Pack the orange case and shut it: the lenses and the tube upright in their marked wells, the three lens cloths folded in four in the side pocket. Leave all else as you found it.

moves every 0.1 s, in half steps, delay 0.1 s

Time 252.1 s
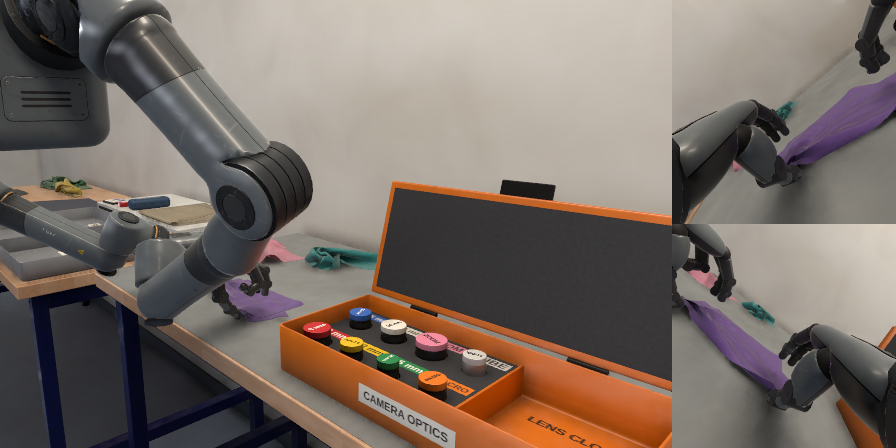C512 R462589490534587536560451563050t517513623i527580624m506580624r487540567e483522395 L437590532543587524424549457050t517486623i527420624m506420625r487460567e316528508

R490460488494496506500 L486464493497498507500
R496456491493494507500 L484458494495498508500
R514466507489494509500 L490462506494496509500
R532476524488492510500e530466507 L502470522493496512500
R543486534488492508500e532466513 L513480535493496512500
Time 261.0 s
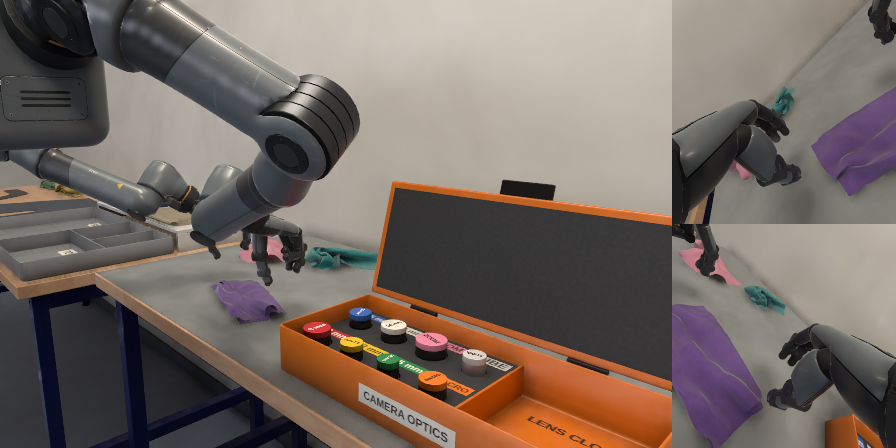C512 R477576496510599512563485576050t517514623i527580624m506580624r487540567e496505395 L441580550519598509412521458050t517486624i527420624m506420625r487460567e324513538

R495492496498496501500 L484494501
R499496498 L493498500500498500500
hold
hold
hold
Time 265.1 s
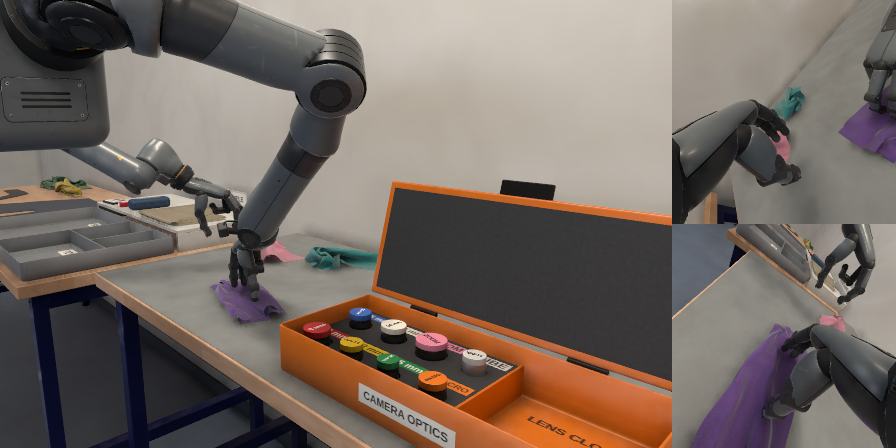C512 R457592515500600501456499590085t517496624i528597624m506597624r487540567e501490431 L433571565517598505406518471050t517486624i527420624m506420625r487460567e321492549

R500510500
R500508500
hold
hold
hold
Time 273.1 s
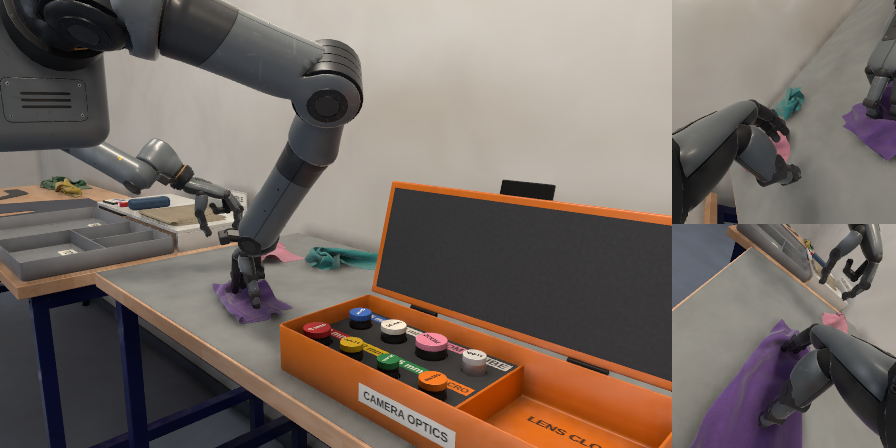C512 R457595515500600501456499590096t517489622i529601625m506610621r487540567e501492431 L433571565517598505406518471050t517486624i527420624m506420625r487460567e321492549

Ri500501500m500491503
Rt500504501i499492504
Rt500504501i499489506m500496501
Rt500504501i499493503m500497501
Rm500497501
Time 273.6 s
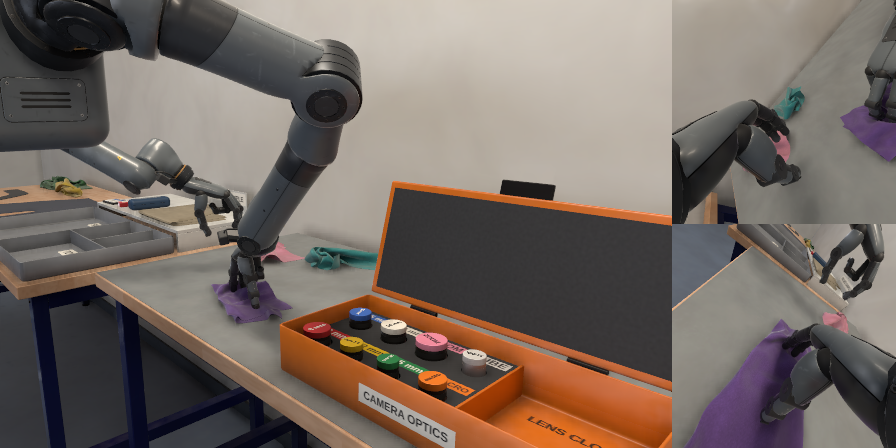C512 R457595515500600501456499590092t517493623i529601625m506601624r487540567e501492431 L433571565517598505406518471050t517486624i527420624m506420625r487460567e321492549

Rm500497501
Rt501503500
Rm500497501
L500500500
hold
Rt500502500i500499500
R501496497t500507500i499493500m500493500
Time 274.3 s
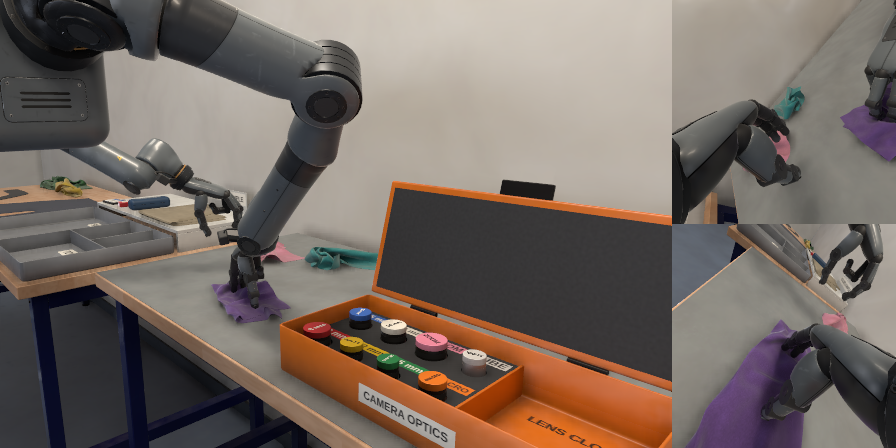C512 R457595515500600501456499590088t517496624i528599625m506600625r487540567e501492431 L433571565517598505406518471050t517486624i527420624m506420625r487460567e321492549

R501488497t500512500i499488500m500489500
R502476499t500511500i499489500m500489500
R502466499t500505500i500496500m500496500
R505460490t500503500i500496500m500495500
R513460472t500504500i500499500m500499499
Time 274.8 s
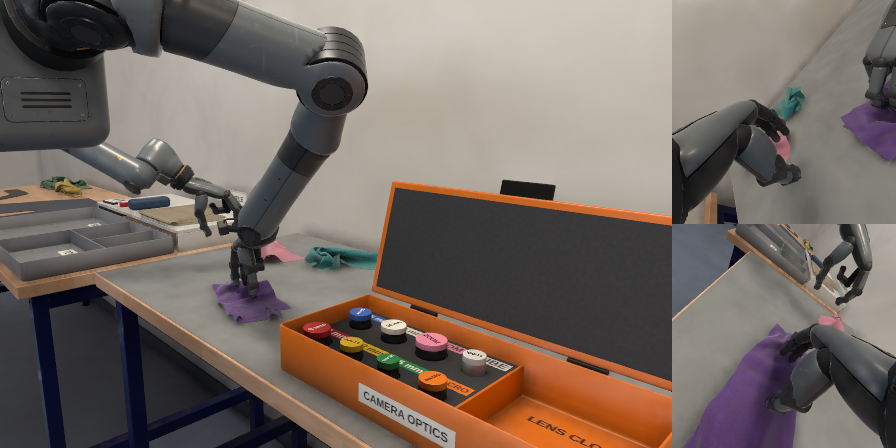C512 R457588514500600501456499590064t517507624i527588625m506589625r487540567e503486430 L433571565517598505406518471050t517486624i527420624m506420625r487460567e321492549

R522468460t499500500i500500499
R525482451t500501500i500499500m500499500
R526490445t500499500m500498500
R528492444
R529492446i500499500
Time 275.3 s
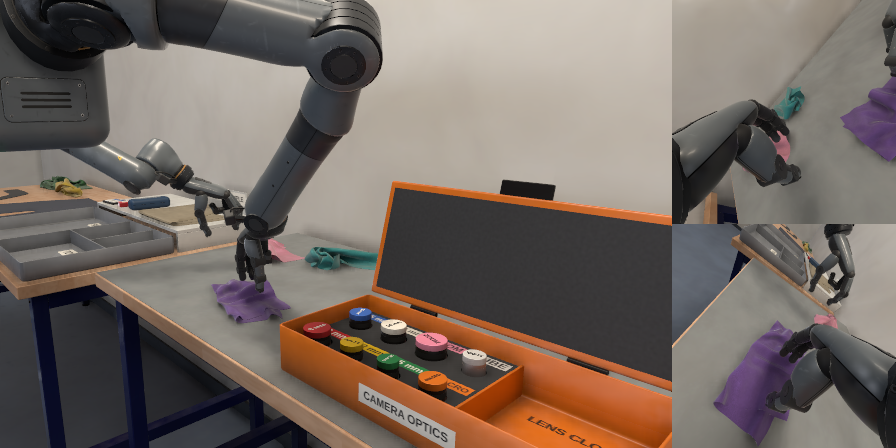C512 R463583503500600501456499590060t517509624i527586625m506586624r487540567e506481420 L433571565517598505406518471050t517486624i527420624m506420625r487460567e321492549

R528492447
R524492452
R519494459
R516494469
R512496478
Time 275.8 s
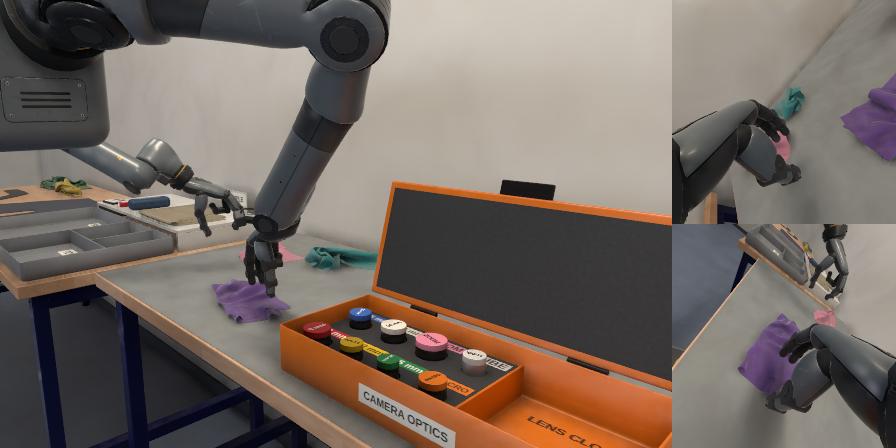C512 R470580489500600501456499590060t517509624i527585625m506586624r487540567e507475406 L433571565517598505406518471050t517486624i527420624m506420625r487460567e321492549

R507498488
hold
R502500499
hold
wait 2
R500500504501500502500 L507504496
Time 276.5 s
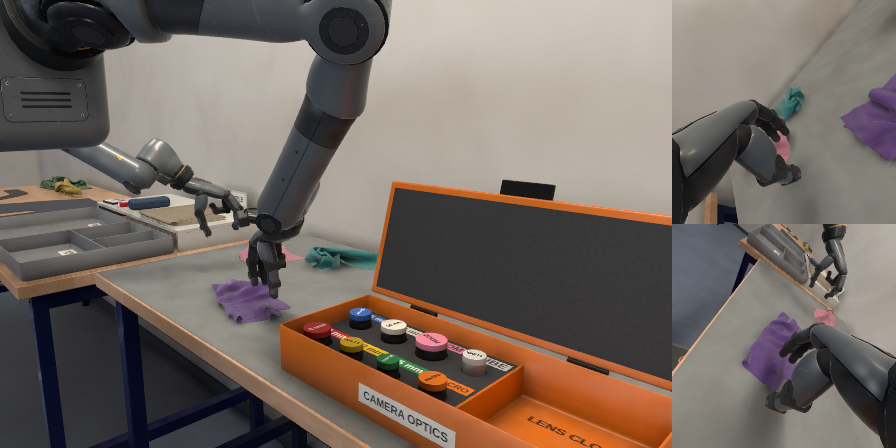C512 R471580488500600501456499590060t517509624i527585625m506586624r487540567e507474404 L433571565517598505406518471050t517486624i527420624m506420625r487460567e321492549

R499502510504500502500 L515508490500498500500
R501504516505500504500 L526512485500494500500
R502506522507500503500 L535516480502492499500
R503508531509500503500 L543520475502492499500
R501510535513500506500 L551524472502490499500
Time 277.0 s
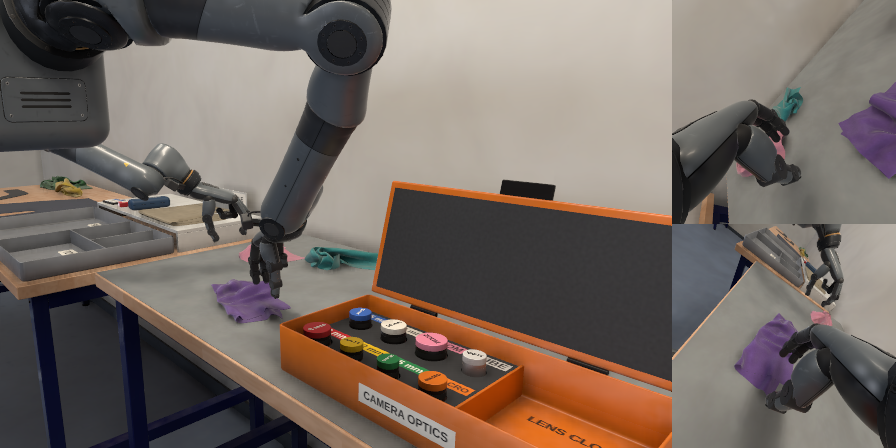C512 R471581493497600506456493589060t517509624i527585625m506586624r487540567e507479405 L441575561517598506408518467050t517486624i527420624m506420625r487460567e326502547

R504510536513500506500 L554526470501490497500e545558485
R504508536513500506500 L553526468499490498500e546554483
R504508536513500506500 L553526468500490500500e547556477
R503510534512500507500 L552526469502490499500e548556474
R504510536512500507500 L553526468501490497500e549550473
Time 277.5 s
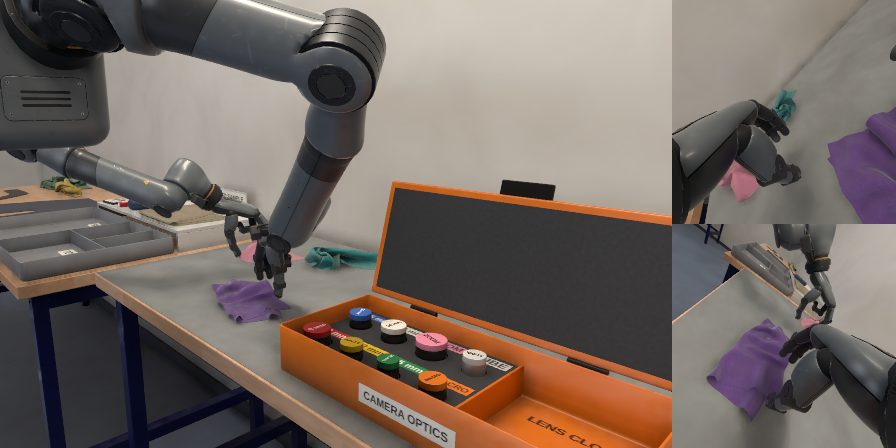C512 R472584503491598517456480588060t517509624i527585625m506585624r487540567e505489406 L456582553517598508411519458050t517486624i527420624m506420625r487460567e338517542

R502508537513500506500 L553524468501490497500
R503508531512502504500 L545522474502490499500
R502508525509502503500 L538518478502492499500
R500504519507500503500 L528512484
R501502513506500501500 L519508488499496498500
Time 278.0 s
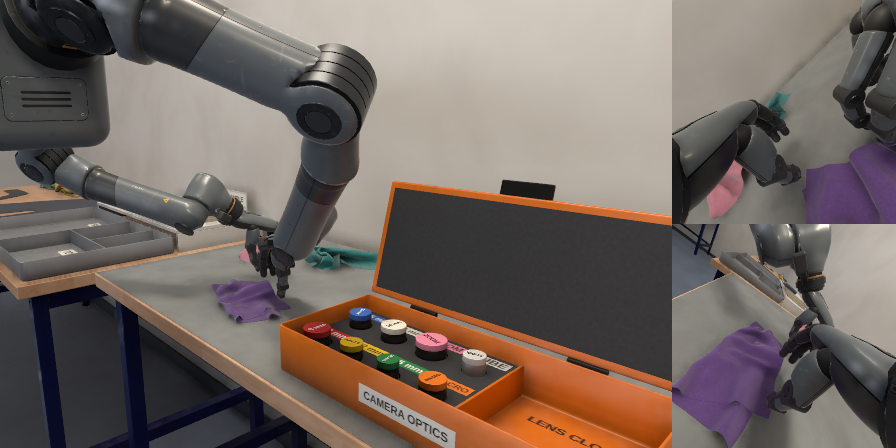C512 R473586511487596526458471586060t517509624i527585625m506585624r487540567e502497407 L467587546518598510415521452050t517486624i527420624m506420625r487460567e350527535

R500500507 L508506495
L503502498
hold
hold
R500504500 L500504500
R500508500 L500508500
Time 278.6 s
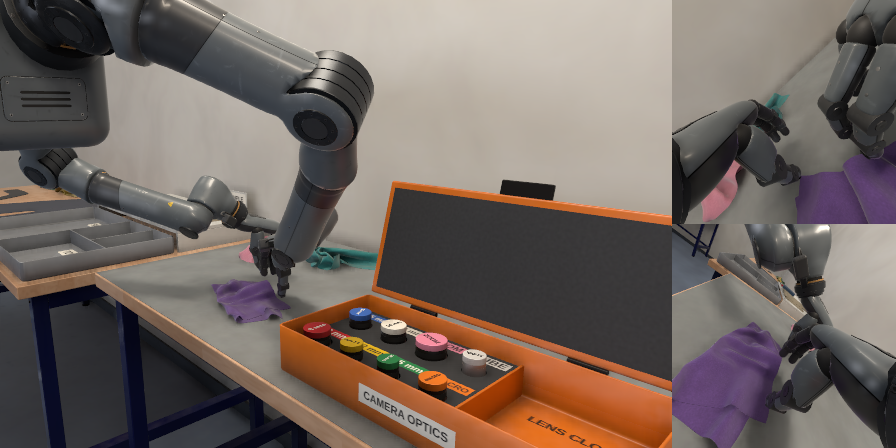C512 R473586512487595528458469585060t517509624i527585625m506585624r487540567e501498407 L468588545518598510415521451050t517486624i527420624m506420625r487460567e351528534

R500512500 L500514500
R500516500 L500516500
R500518500 L499516498
R500516500 L498516501
R498512501 L500514500
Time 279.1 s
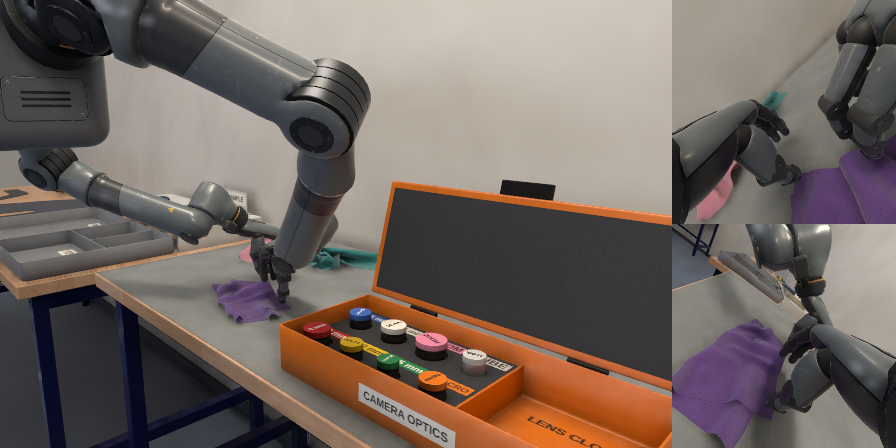C512 R473590512487595528458469585060t517509624i527585625m506585624r487540567e500501408 L468592545518598510415521451050t517486624i527420624m506420625r487460567e351529532

R500510500 L500510500
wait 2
L500502500
Lt500500499
hold
R500502500t499499500 Lt500501499
R500504500 Lt500501500
